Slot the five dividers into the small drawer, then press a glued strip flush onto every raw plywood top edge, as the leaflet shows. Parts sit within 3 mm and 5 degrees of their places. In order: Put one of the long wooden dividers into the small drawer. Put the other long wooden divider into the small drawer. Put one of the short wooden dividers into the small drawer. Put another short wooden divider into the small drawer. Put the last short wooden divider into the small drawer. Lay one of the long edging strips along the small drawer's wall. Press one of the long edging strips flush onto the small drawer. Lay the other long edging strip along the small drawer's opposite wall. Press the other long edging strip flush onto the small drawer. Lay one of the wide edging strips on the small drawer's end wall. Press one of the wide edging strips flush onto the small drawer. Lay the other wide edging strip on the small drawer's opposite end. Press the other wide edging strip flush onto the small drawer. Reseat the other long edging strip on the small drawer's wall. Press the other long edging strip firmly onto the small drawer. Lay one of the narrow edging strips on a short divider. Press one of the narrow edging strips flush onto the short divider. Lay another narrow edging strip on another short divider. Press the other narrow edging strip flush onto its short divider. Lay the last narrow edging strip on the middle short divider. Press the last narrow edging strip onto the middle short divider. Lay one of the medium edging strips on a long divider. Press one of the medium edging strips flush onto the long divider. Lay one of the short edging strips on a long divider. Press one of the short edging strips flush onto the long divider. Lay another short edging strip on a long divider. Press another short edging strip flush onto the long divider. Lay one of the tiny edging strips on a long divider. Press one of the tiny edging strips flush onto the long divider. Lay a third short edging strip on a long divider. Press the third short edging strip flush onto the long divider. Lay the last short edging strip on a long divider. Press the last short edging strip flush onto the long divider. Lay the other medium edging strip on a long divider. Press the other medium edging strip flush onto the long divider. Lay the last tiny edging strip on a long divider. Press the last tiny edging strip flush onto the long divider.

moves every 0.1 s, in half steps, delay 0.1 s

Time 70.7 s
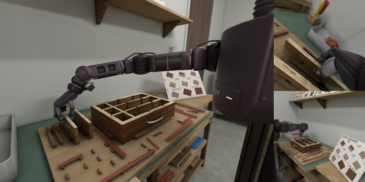C514 R427561370500600500427500432007t513529604i520549605m505549605r492533553l482533548e507506402

R502468499r500500498
R503446498
R503428498r500500498l500500498
R502416499
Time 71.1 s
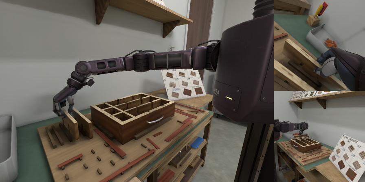C514 R428553370500600500427500432007t512528605i520548606m505549605r492533551l483533546e507503403

R500418497
R502436496t502516494r500501498l500501498e502458499
R502454496
R502474499
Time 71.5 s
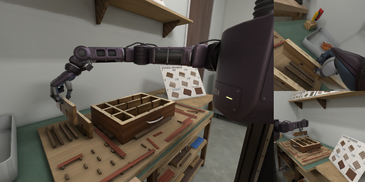C514 R428539370500600500427500432007t512529604i520548606m505549605r492534549l482534544e507495404

hold
Rm499493497r500501499l500501499
hold
hold
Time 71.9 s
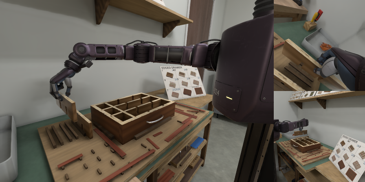C514 R427537370500600500427500432007t512529604i520548606m505549605r492535548l482535543e507493404

hold
R521494505r499501499
R542490514
R572490529
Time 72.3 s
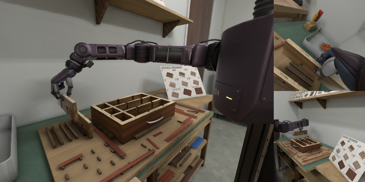C514 R429537371500600500427500432007t512529604i520548606m505549605r492535547l482535542e508493405

R595492540
R612494548
R622496551499500498500e600486596
R628498552
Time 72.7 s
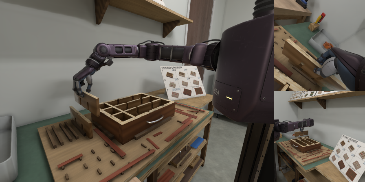C514 R448536379499600500427500432007t512529604i520548606m505549605r491536547l482535542e521490423

R628498552499502498500
R626500553499502498500
R625500551
R615502548
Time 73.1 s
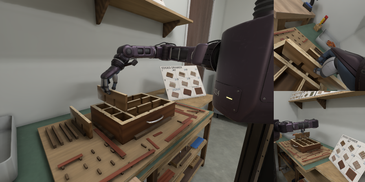C514 R477536391499600499426499433007t512529604i520548606m505549605r491536547l482535542e550491442

R602504543
R575506530
R550508518
R523504508499500498500
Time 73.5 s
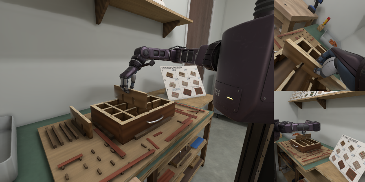C514 R492537397499600499426499433007t512529604i520548606m505549605r491536547l482535542e565495446

R507502503
hold
hold
hold
hold
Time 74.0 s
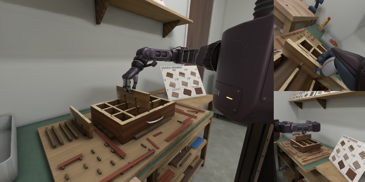C514 R494538398500600499426499433007t512529604i520548606m505549605r491536547l482535542e568496446

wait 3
R502504499
R503510500
R503512500498500501500
R502508499
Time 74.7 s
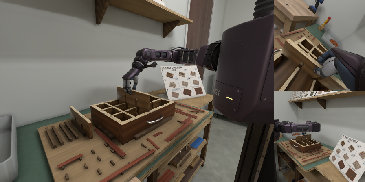C514 R494539398500600498426499433007t512529604i520548606m505549605r491536547l482535542e569496446

R500508497
R500512497
R500516497
R500518497t503515495
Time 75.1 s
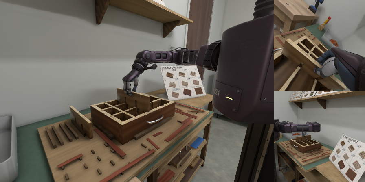C514 R494542398499600498426498433007t512529604i520548606m505549605r491536547l482535542e569497446

hold
hold
R500500497
hold
hold
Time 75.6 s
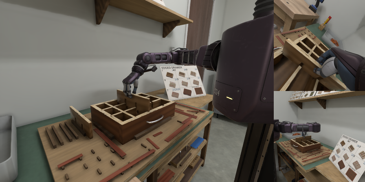C514 R494544398499600498426498433007t513529604i520548606m505549605r491536547l482535542e569497446

hold
R502500499501500502500
R502506499
R502518499
R499528498
R499538498m500494498
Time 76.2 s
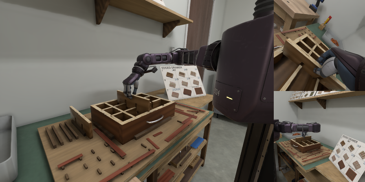C514 R494546398499600498426498433007t513529604i520548606m505549605r491536547l482535542e569498446

R500546497
R500546497
R500542497
R502532499
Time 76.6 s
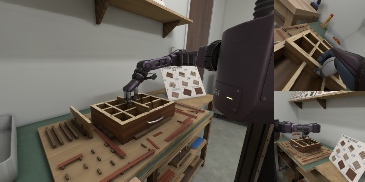C514 R494554398499600498426498433007t513529604i520548606m505549606r491536547l482535542e568499446

R502522499
R500510497
hold
hold
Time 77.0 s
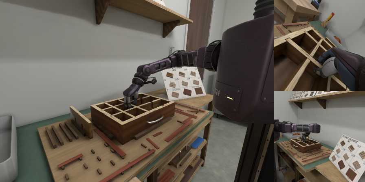C514 R494558398498600498426497433007t513529604i520548606m505549606r491536547l482535542e567500446

Rt501508498i499495499m500497499
R499502498t500501500i500501500m500500501
Rt500498500i500502500m500502500
R499498498t500496500i500504500m500504500
R502486499t500491499i500510499m500510499r500500501l500500501
R502472499m500508499r500498505l500499503
R500460497t500496500i500506500r500499504l501498505
